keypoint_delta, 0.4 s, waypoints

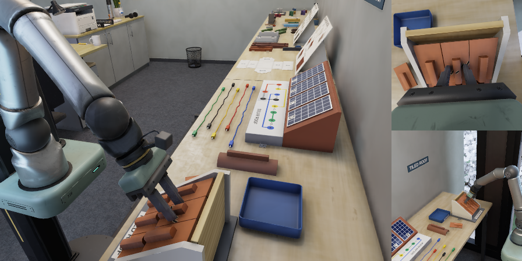R -70 415 414, 47 87 -16, -32 0 -95, 31. Camera 542, -3 49 87, 100 6 0

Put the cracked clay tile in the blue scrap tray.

R498496500490500471510500529
